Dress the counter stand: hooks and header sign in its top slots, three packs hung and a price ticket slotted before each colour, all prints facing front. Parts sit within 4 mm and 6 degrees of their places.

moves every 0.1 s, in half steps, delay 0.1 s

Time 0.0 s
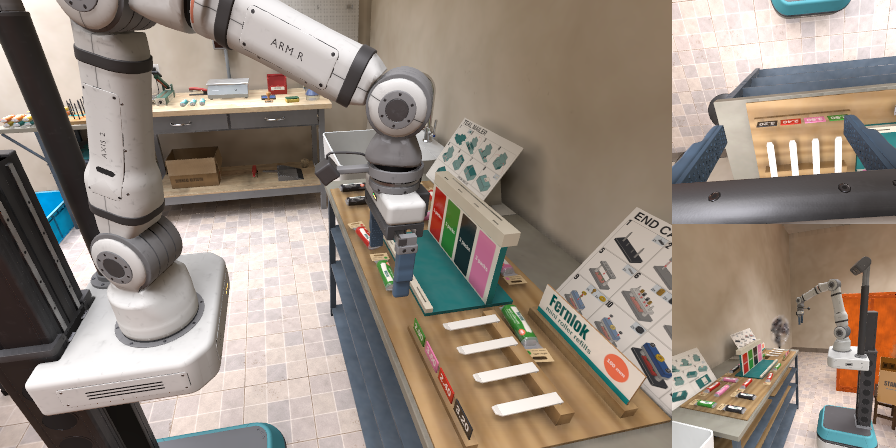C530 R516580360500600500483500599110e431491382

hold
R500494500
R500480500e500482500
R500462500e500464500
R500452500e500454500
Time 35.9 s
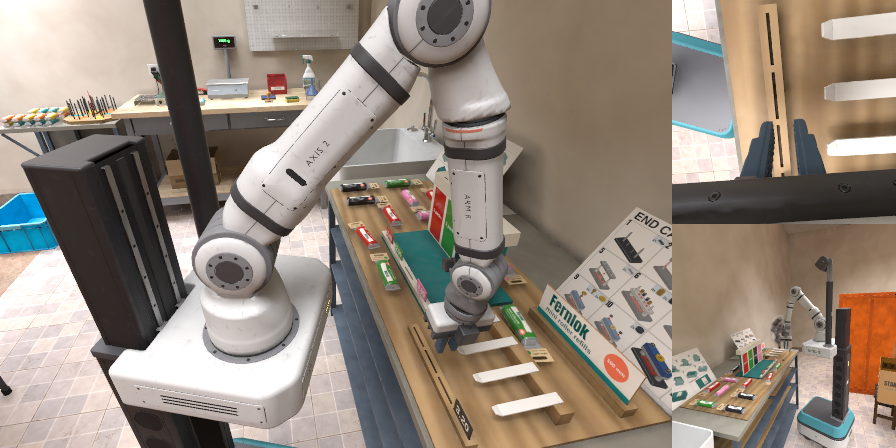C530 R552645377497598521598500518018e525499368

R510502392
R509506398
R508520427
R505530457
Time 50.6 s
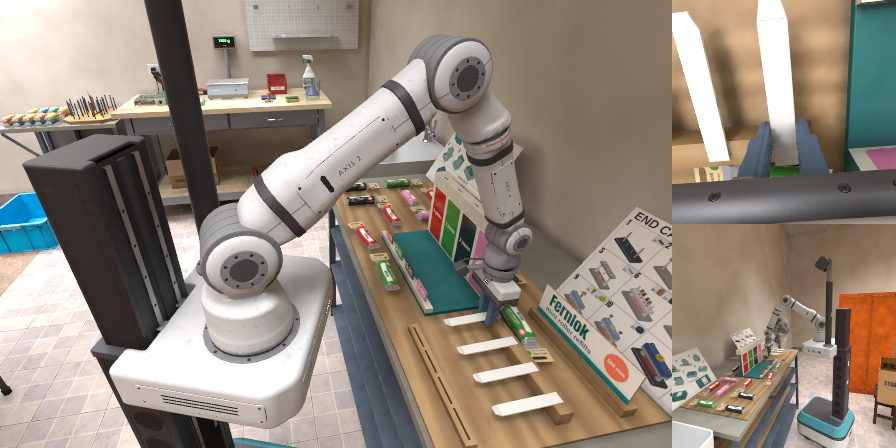C530 R585654410500600499482501598021e537517395

R482400520
R472398530
R467398537
R465398540501500503500
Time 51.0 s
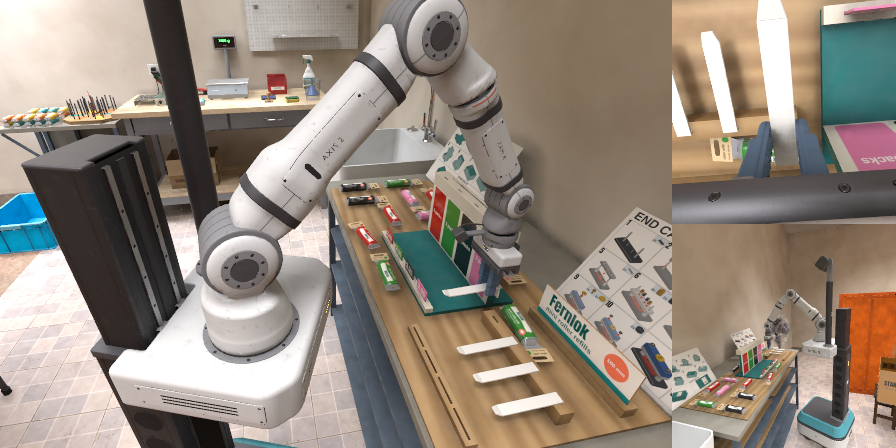C530 R582634414501600499482501598021e525504394

R465400540
R466402546
R471410562
R476424578
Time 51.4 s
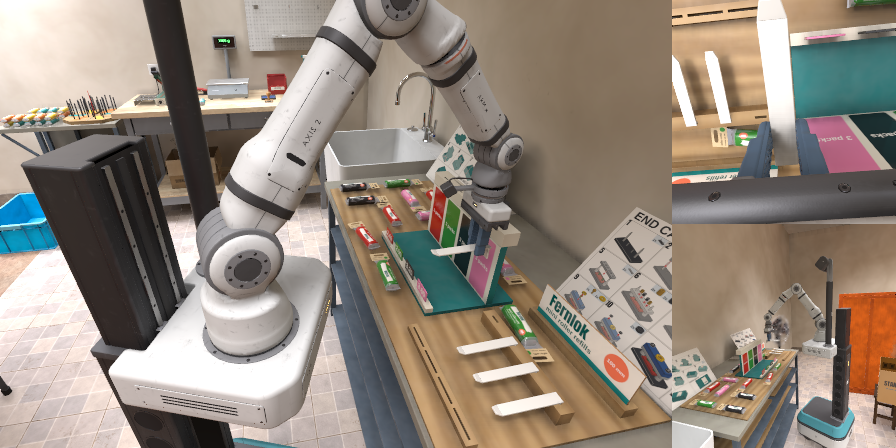C530 R575613423500600500482500598021e511493393

R487446595
R495466606501500503500
R501482612
R505490614
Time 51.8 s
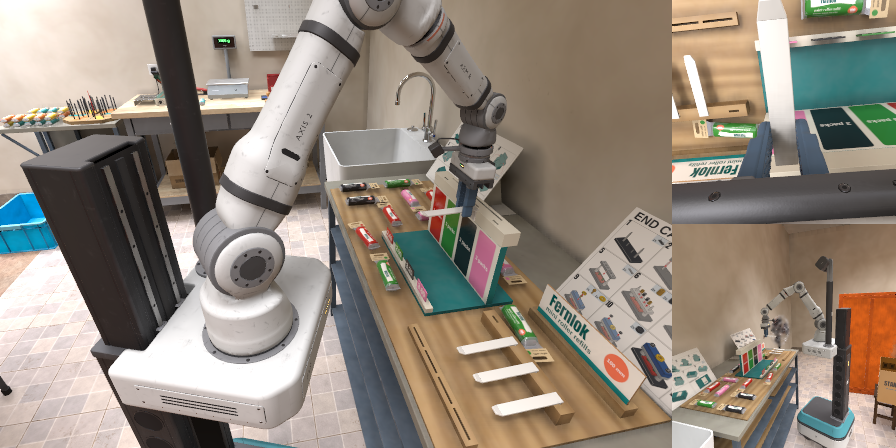C530 R571600442499600499482501598021e506492399

R505494614
R506496615
R506496615
R505494616
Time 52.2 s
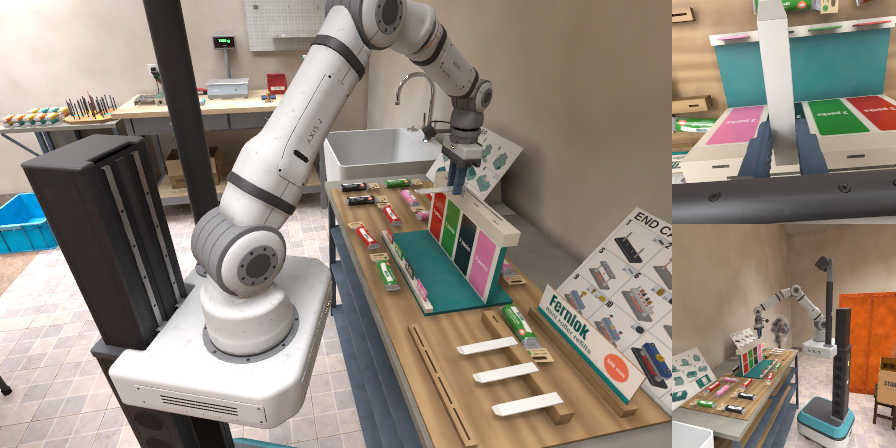C530 R573598466499600499483501598021e509500412

R504494616502500501500
R505494614
R506496612
R506502608500498500500
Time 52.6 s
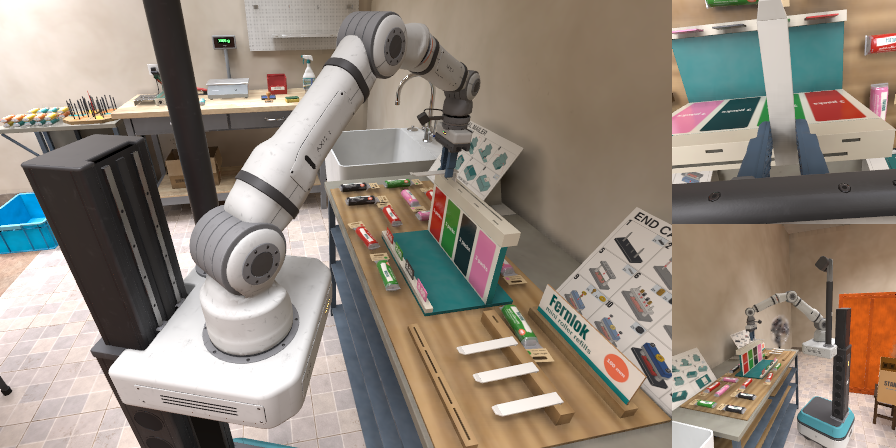C530 R574597491498600499483500598021e513513426

R504516582
R503528549
R503520520
hold
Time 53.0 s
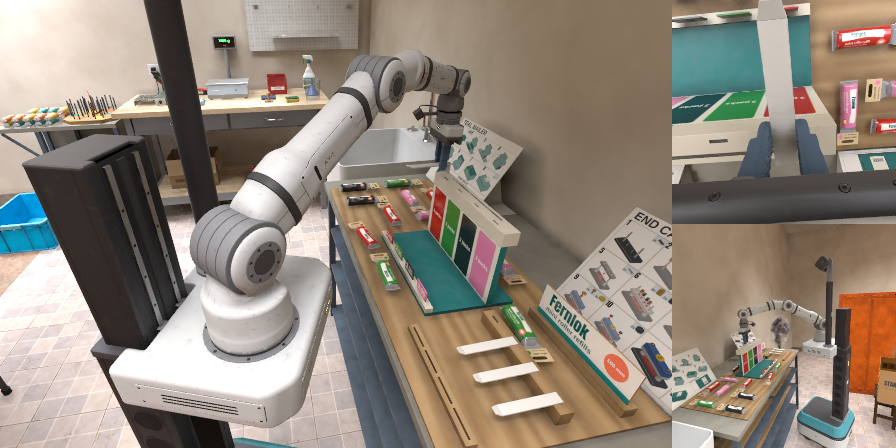C530 R575600508498600499482501598021e517530438

R500500500
hold
R501502498
R500510500
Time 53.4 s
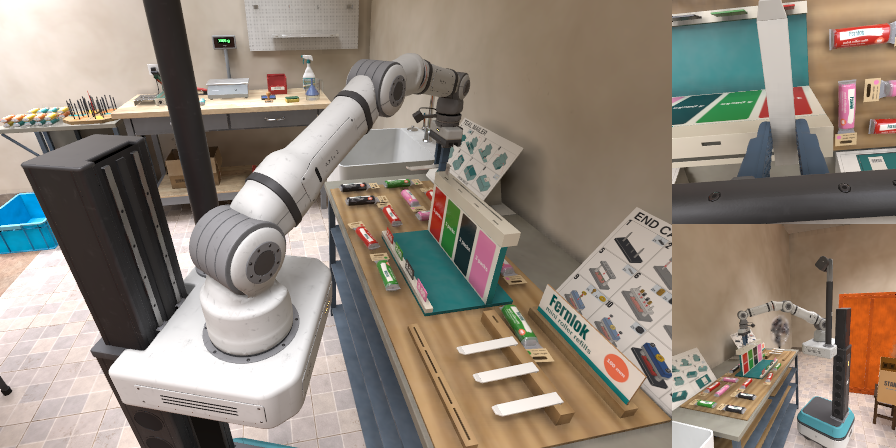C530 R575602509498600499482500598021e517531438

R502520501
R502520501
R500516500
hold
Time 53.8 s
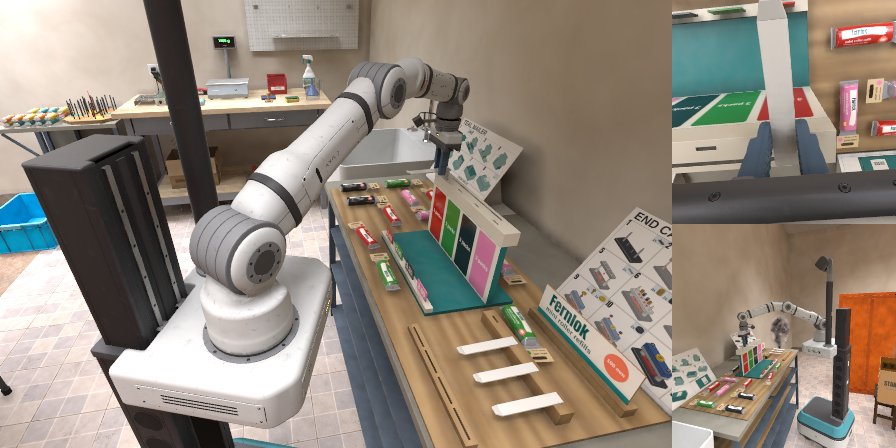C530 R575605509498600499482500598021e517532438

R500502500
R500500500
hold
R500502500
R500510500
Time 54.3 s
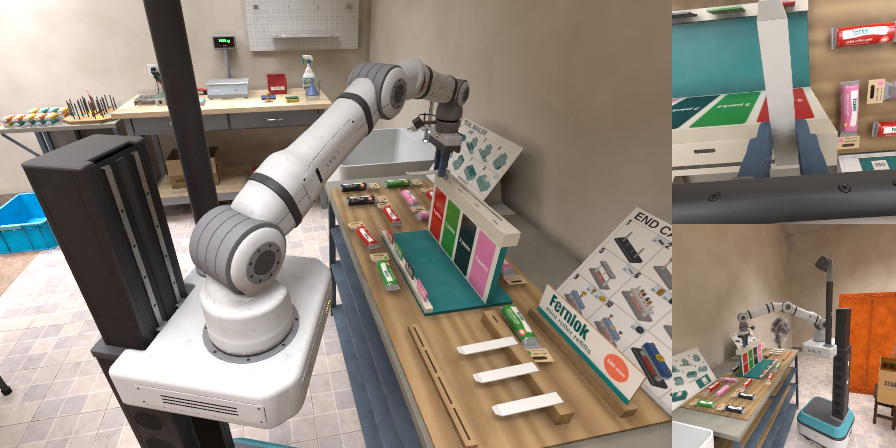C530 R575606509498600499482500598021e517532438

R500522500
R498528499
R498524499
R500514500
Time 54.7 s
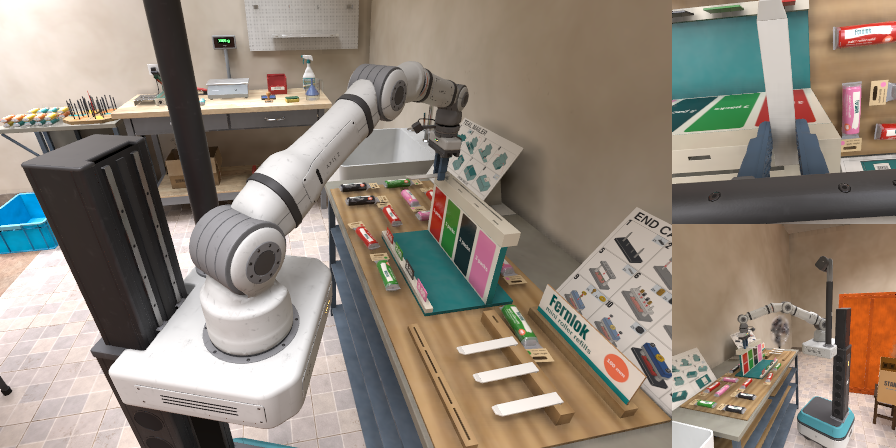C530 R575610509498600499482500598021e518533439

hold
hold
R498500499499500502515
hold
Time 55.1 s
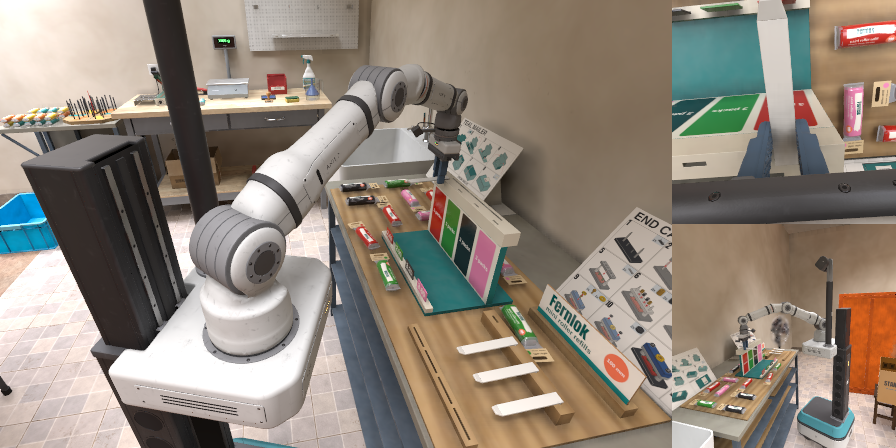C530 R575612509498600499482500598021e518534439

hold
hold
hold
hold
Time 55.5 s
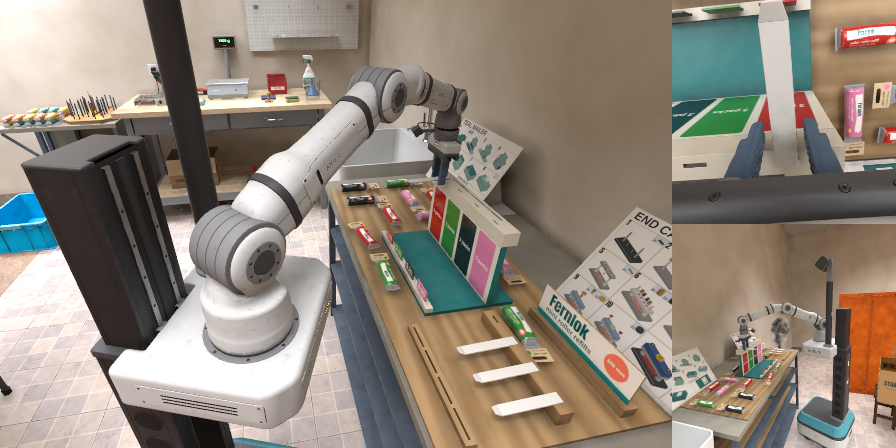C530 R575612509497600499482501598036e518534439

R500476500
R499456493
R500462462
R500488425
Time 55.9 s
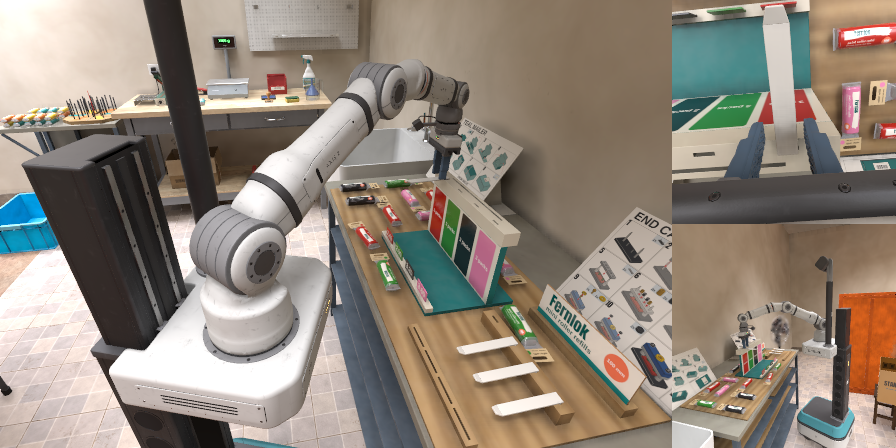C530 R575606508497600499482500598036e518532438

R501512405501502498500
R499528400
R499538397
R500538398
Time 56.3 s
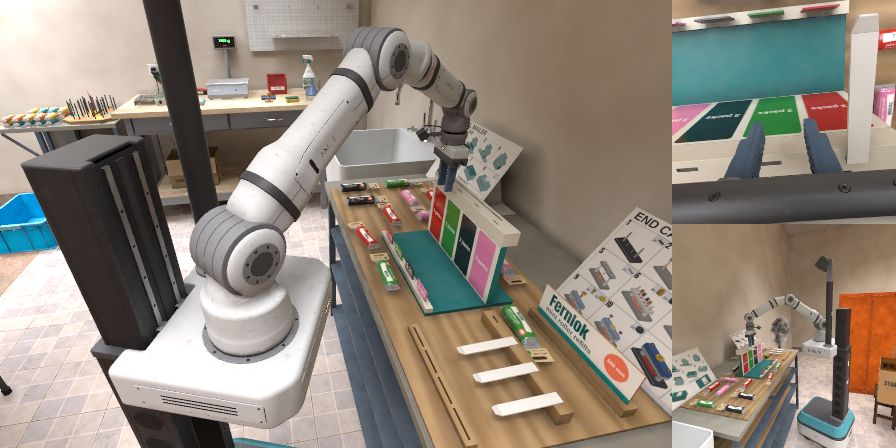C530 R575610488498600500482500598036e516517428

R500538398
R499536400
R499538400
R500538398
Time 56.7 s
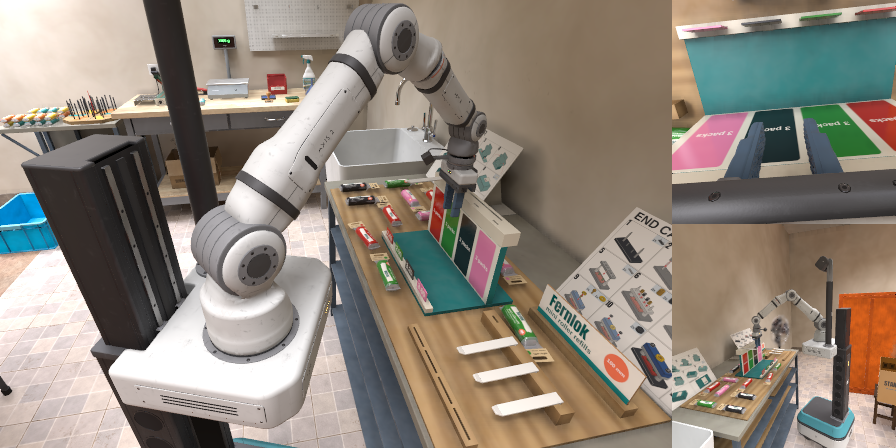C530 R575618467498600500482500598036e516509417

R500538398
R499538400499500497500
R501536401
R504536400
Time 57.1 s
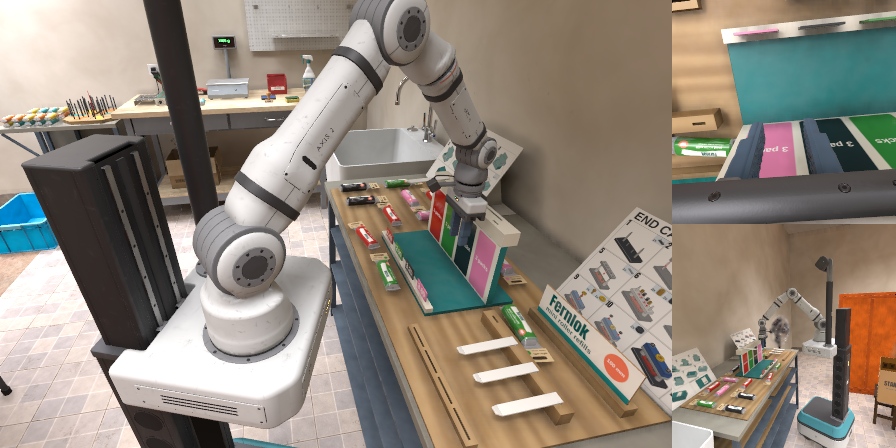C530 R575626445499600500482500598036e517504408

R509538398
R515538401
R521538402
R527538403
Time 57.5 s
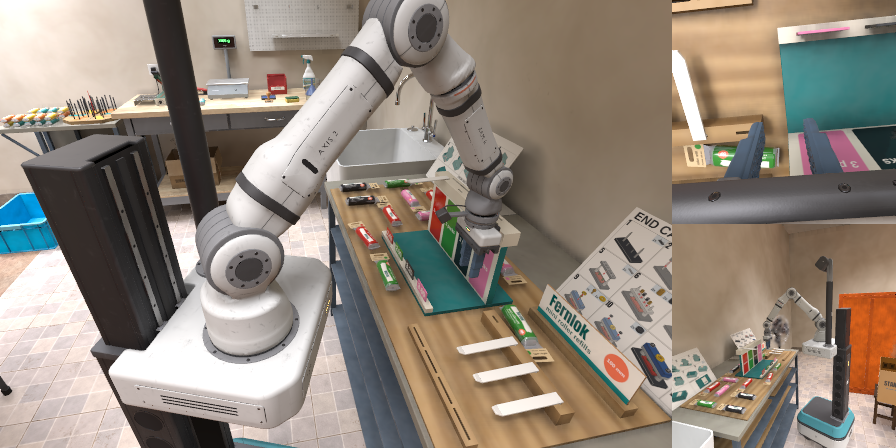C530 R577634424499600500482500598036e522504400

R533538404
R537538406
R537540411499500497500
R536544417
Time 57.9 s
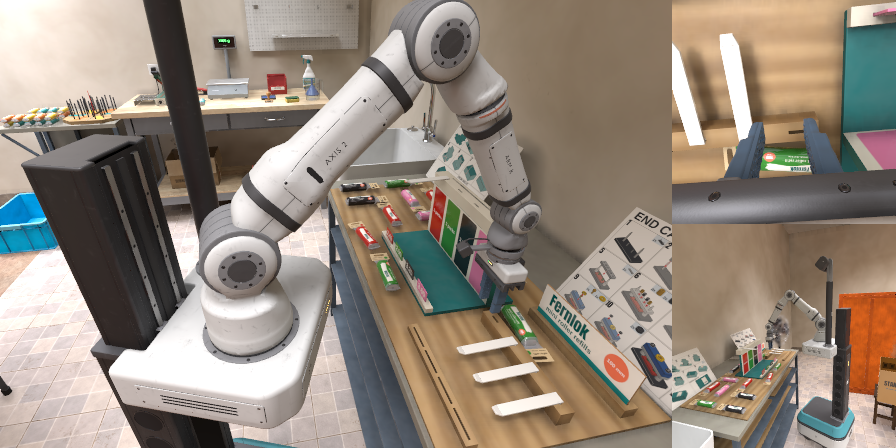C530 R584642404499600500482500598036e530507390

R525544441
R514540469
R503526490
R501508498
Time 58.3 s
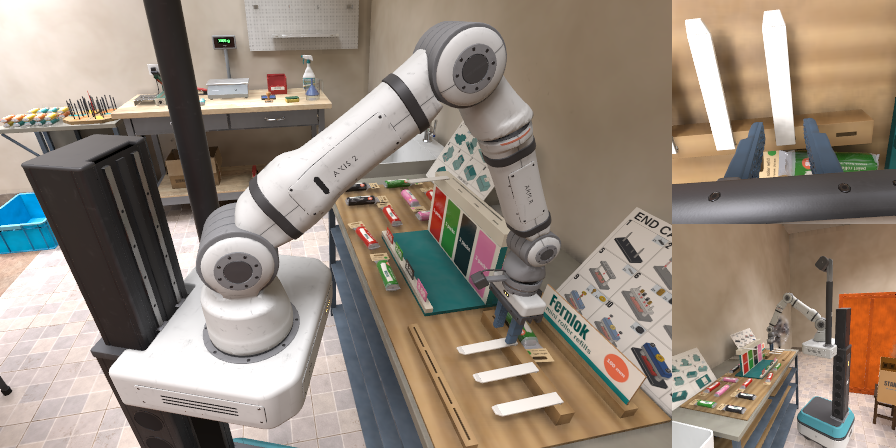C530 R588651393500600500482500598036e537514384

hold
R500498500
R500502500
R500514500
R500528500502500501500
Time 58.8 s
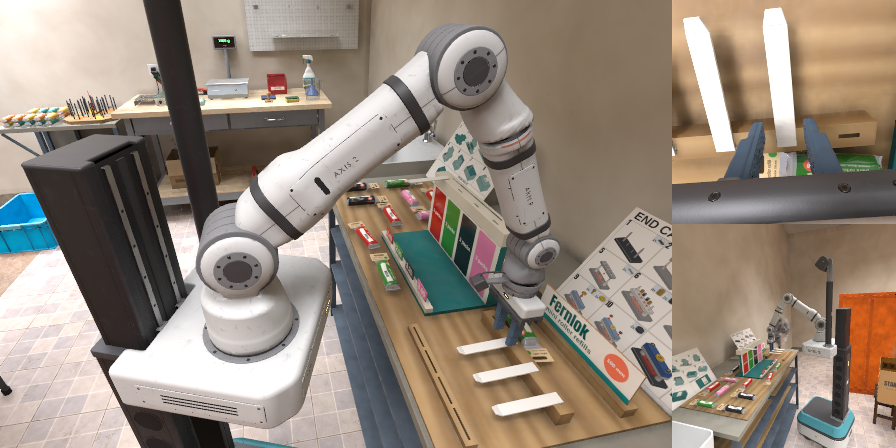C530 R588652393500600500482500598036e538515384

R500534500
R500532500
R500520500
R500510500
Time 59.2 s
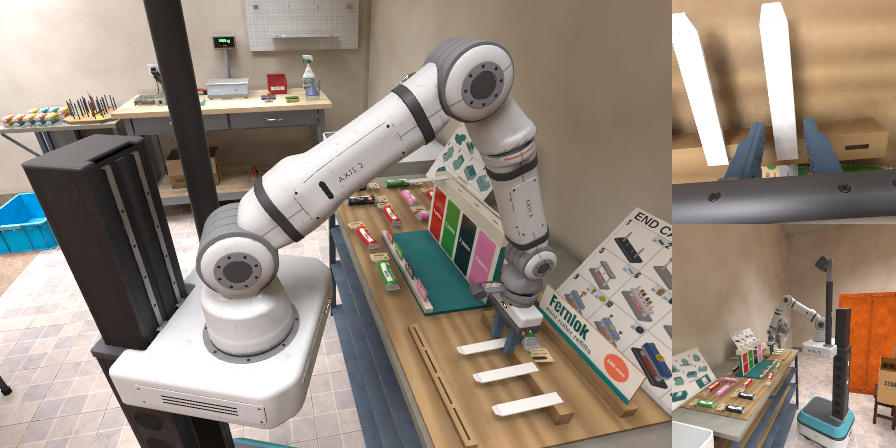C530 R588658393500600500483500598036e541519384

hold
hold
R500498500500500500464
hold
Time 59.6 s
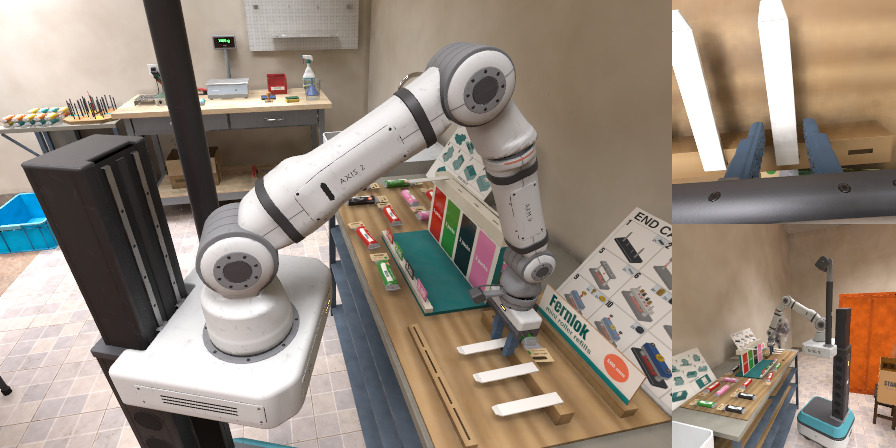C530 R588659393500600500482500598036e542520384

hold
hold
hold
hold
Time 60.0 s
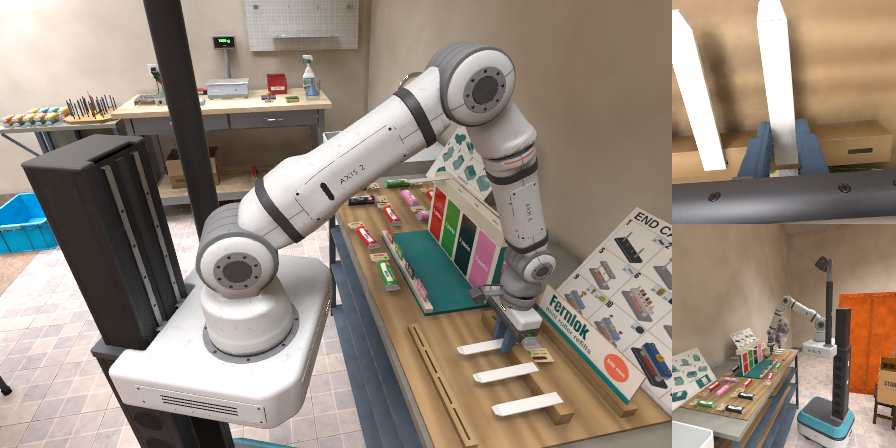C530 R589659393500600500482500598021e542520384

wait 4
R497476501
R497450501
R495424509
R494414520
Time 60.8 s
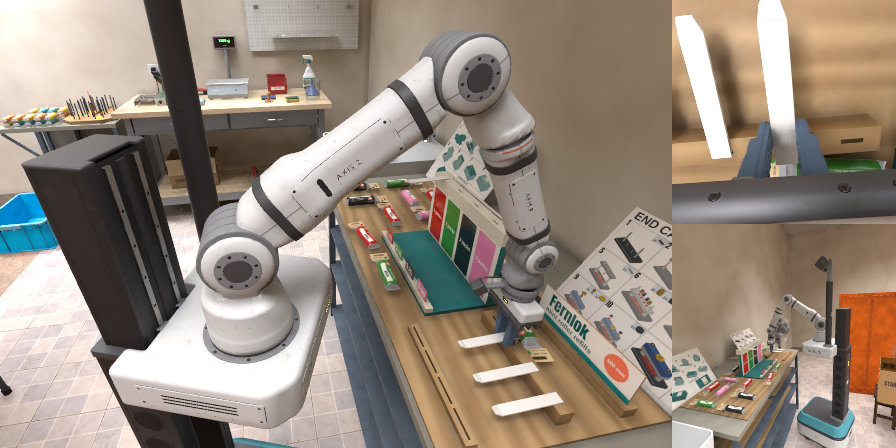C530 R588652393500600500483500598021e539516384

R486412543
R478418561
R475422573
R474424577
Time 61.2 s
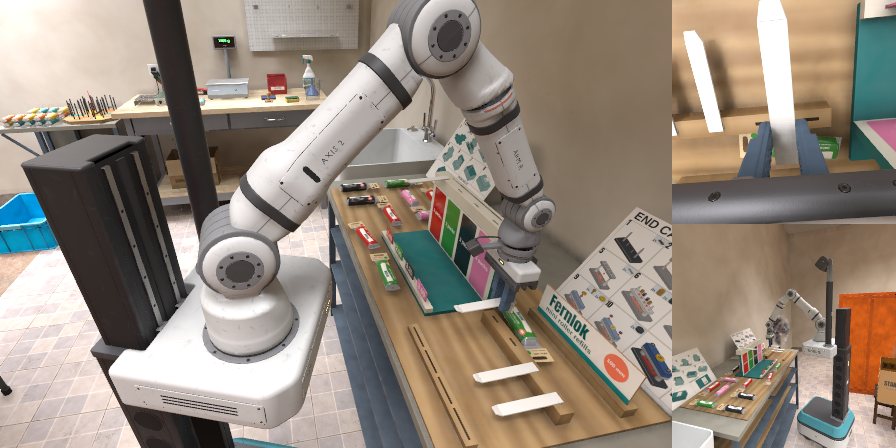C530 R585634403500600500482500598021e529505387

R473424579
R473424579
R474424577501498503500
R476424578
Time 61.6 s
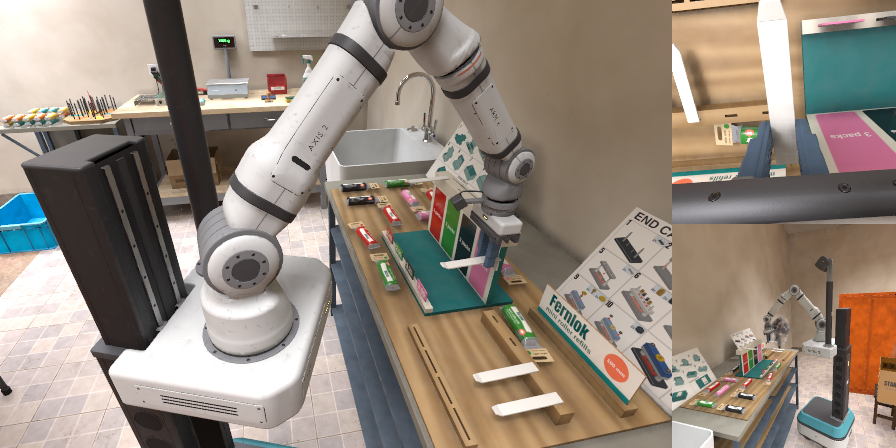C530 R580618420500600500482500598021e517497392

R478430583499500502500
R481436590
R488450598
R496460605
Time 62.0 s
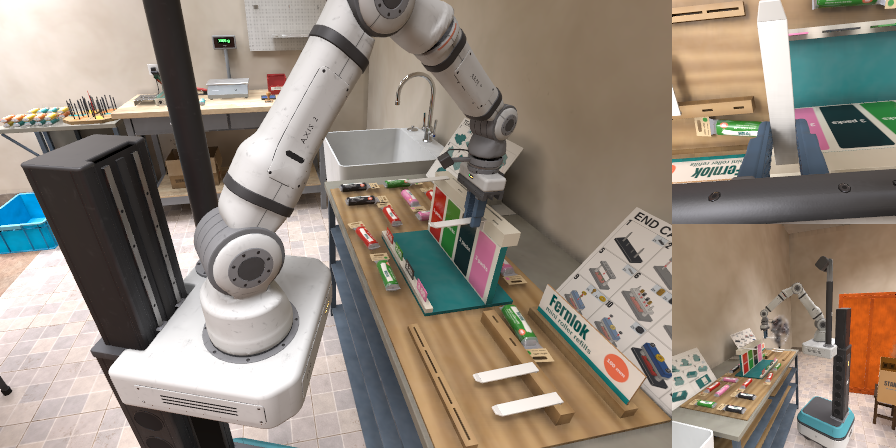C530 R575604438499600499482501598021e509494397

R503474608501500503500
R507482610
R509488609
R511492610
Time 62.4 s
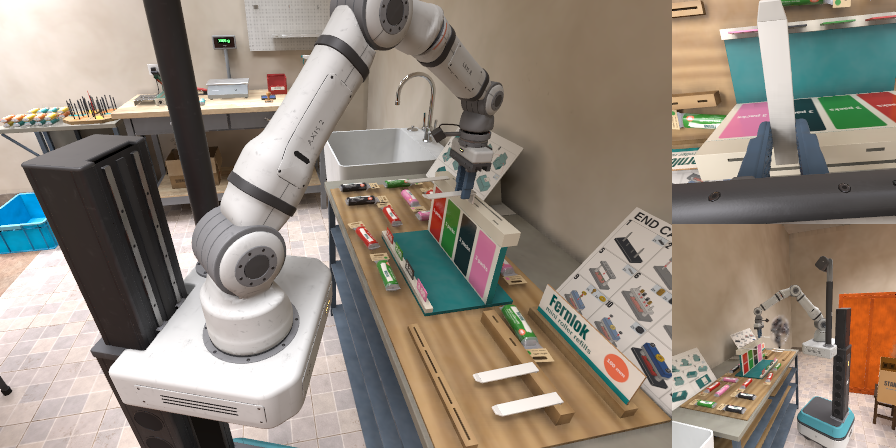C530 R576598461498600499482501598021e510499408

R511494610
R510500603
R507514576502500501500
R506528544
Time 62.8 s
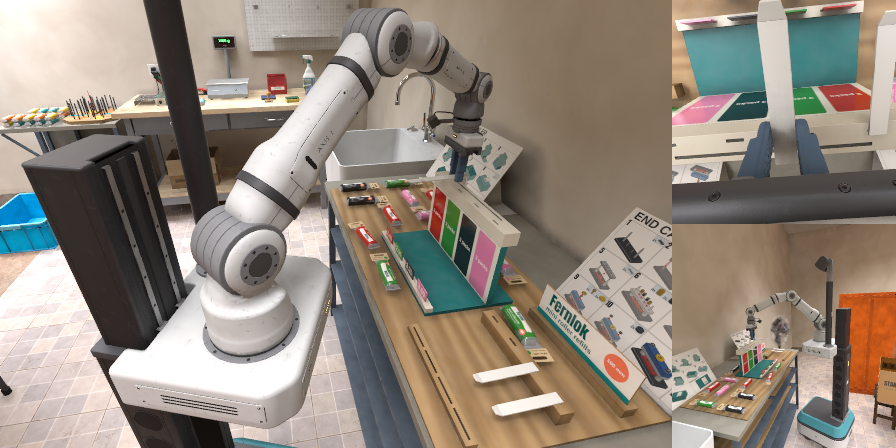C530 R578598483498600499482500598021e515510421

R504522518
R502508505500500500500
hold
hold
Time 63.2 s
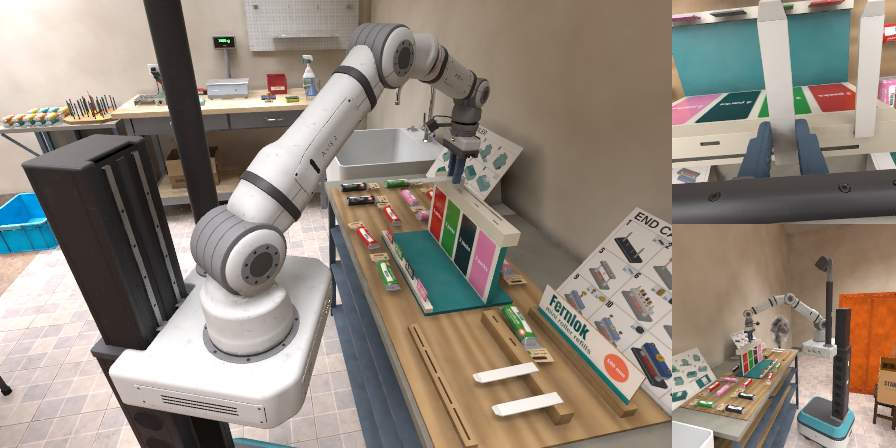C530 R579602487497600499482500598021e517515425

R501510498
R501520498
R499522497
R500514500
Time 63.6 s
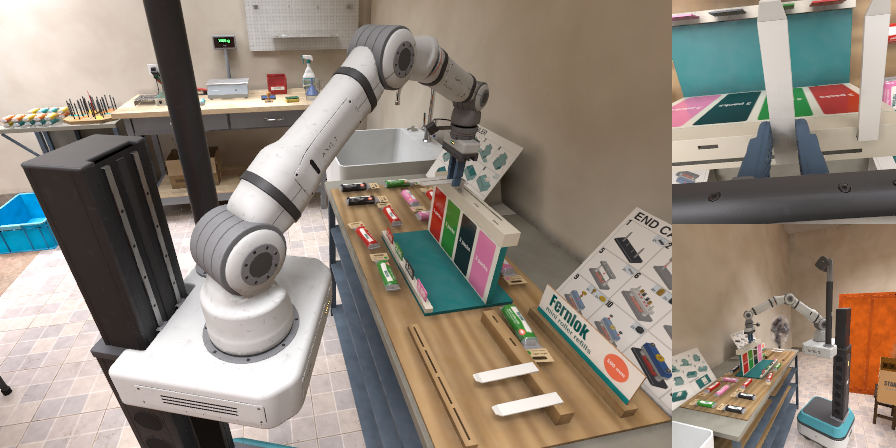C530 R579604487497600499482500598021e517516425

R500506500
R500502500
hold
hold
R498512499
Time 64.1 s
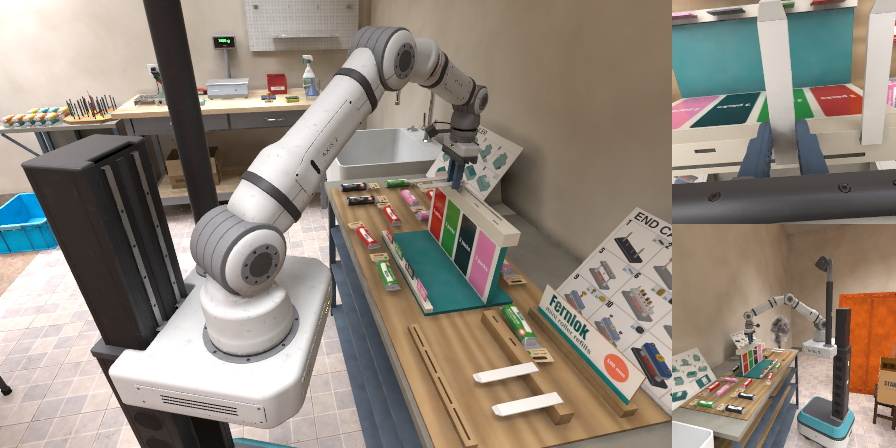C530 R579606487497600499482500598021e518517425

R500524500
R500528500
R500524500
R500514500
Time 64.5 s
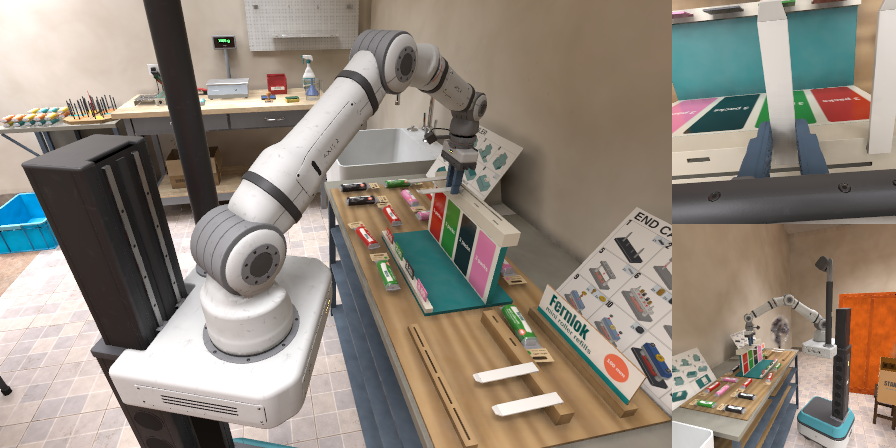C530 R579610487497600499482500598021e518518426

hold
hold
R500502500500500500515
hold
hold
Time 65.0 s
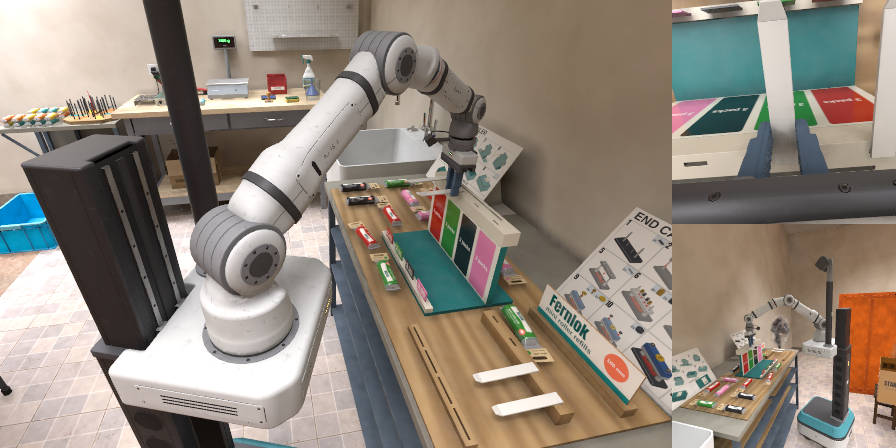C530 R579611487497600499482500598021e518518426

hold
hold
hold
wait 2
R499474497
